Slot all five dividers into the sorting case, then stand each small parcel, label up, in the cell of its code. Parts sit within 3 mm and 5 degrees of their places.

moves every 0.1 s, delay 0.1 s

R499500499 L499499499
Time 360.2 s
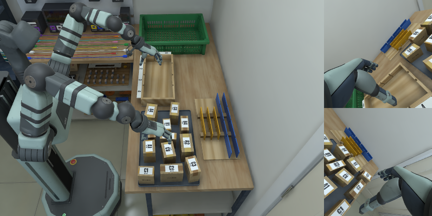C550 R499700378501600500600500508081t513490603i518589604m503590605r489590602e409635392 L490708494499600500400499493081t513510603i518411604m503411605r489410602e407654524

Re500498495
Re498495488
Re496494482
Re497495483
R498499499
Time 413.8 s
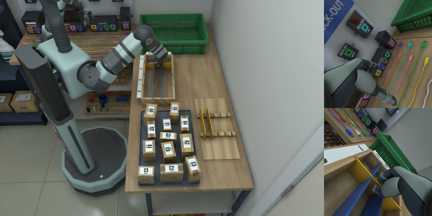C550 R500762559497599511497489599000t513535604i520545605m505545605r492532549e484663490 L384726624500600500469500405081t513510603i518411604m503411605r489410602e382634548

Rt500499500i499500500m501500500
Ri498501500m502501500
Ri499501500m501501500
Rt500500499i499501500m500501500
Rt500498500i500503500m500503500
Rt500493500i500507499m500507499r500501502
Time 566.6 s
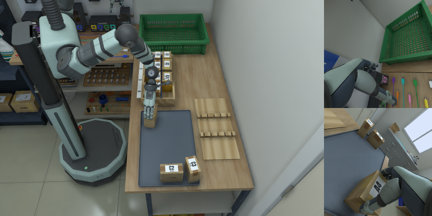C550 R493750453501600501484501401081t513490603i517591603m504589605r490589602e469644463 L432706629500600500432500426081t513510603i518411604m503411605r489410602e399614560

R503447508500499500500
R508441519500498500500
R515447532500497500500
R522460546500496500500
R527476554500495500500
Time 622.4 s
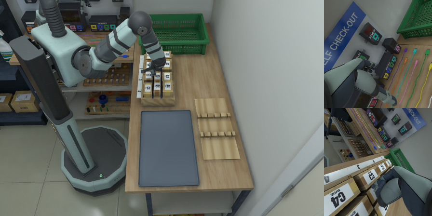C550 R493743512500600500475500597000t517537568i515539604m505537563r492534556e484633465 L383706625500600500469500405081t513510603i518411604m503411605r489410602e382614549

R500508499
R499507500500500499500
R498505501
R497503502
R496501502
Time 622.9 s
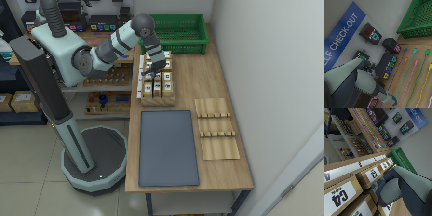C550 R493746512501600500475500597000t517537568i515538604m505537563r492534556e486635466 L384706625500600500469500405081t513510603i518411604m503411605r489410602e382614549

R496501502i499502501
R496500502
R496500502
R497500502i499505502
R497497501
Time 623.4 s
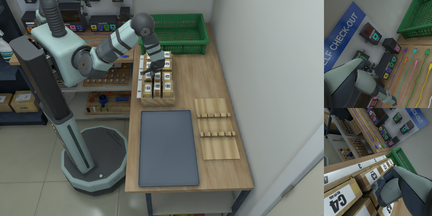C550 R492746513501600500475500597000t517537568i515537603m505537563r492534556e486635467 L384706625500600500469500405081t513510603i518411604m503411605r489410602e382614549

R498492501i499506502
R498485501
R498480501i499500500
R498482500i500499500
R498487500
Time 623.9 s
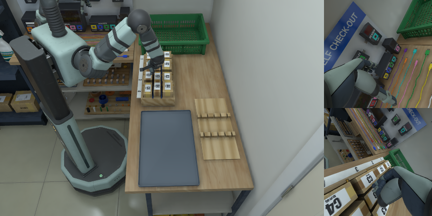C550 R491740514501600500474500597000t517537568i514541605m505537563r492534556e482631466 L384706625500600500469500405081t513510603i518411604m503411605r489410602e382614549

hold
hold
hold
hold
R491491501500497500500
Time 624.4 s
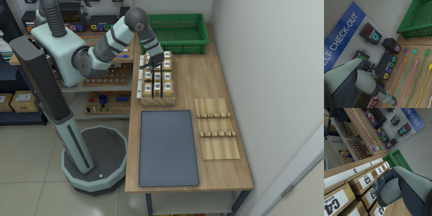C550 R491738514501600500475500597000t517537568i514540605m505537563r492534556e480629465 L384706625500600500469500405081t513510603i518411604m503411605r489410602e382614549

R481482505500492500500
R465471511500484500500
R451466515500478501500
R445474517500475501500
R446487517500475500500
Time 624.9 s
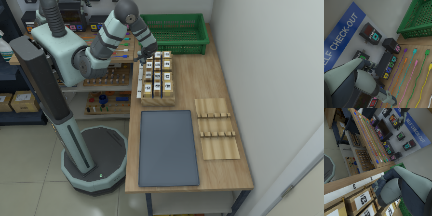C550 R476726519500600500452500588000t517537568i514540605m505537563r492534556e471621466 L384706625500600500469500405081t513510603i518411604m503411605r489410602e382614549

R459500513500481500500
R473506508500488501500
R488506503500494501500
hold
hold
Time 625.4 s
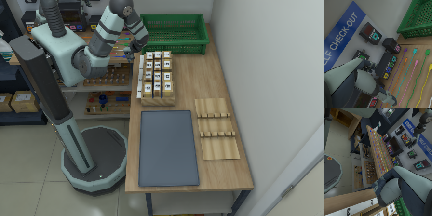C550 R460727525500600499431500573000t517537568i514540605m505537563r492534556e466620475 L384706625500600500469500405081t513510603i518411604m503411605r489410602e382614549

R499499499
hold
Rt500500507i499507502m500500503r500499501
Rt498493524i499523504m499502517r500499511
Rt496473536i501534503m498519536r499508532
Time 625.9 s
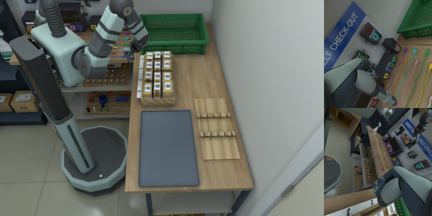C550 R460727525500600500431500573000t517537575i513548607m505536567r492533558e466620475 L384706625500600500469500405081t513510603i518411604m503411605r489410602e382614549

Rt496457529i502539498m498546538r498538545
Rt497460514i502526497m499545525r498552535
Rt499474501i503518496m500535508
Rt500488498m500517500r500524501
Rt500495499r500512498
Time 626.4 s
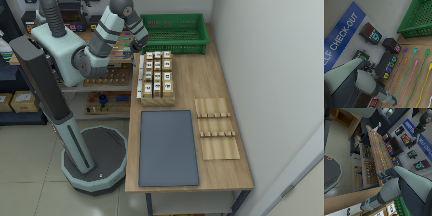C550 R460727524500600500431500573080t513493604i516586605m503584606r489581604e466620475 L384706625500600500469500405081t513510603i518411604m503411605r489410602e382614549

hold
hold
Rm500501500
hold
hold
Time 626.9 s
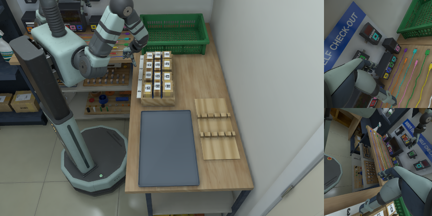C550 R460727525500600500431500573081t513490603i517587605m503589605r489590602e466620475 L384706625500600500469500405081t513510603i518411604m503411605r489410602e382614549

hold
hold
hold
hold
hold
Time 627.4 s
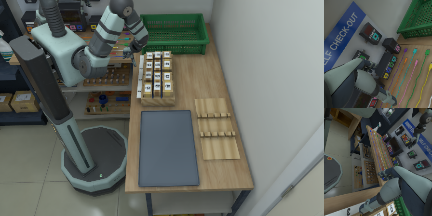C550 R460727525500600500432500573081t513489603i517587605m503590605r489590602e466620475 L384706625500600500469500405081t513510603i518411604m503411605r489410602e382614549

done
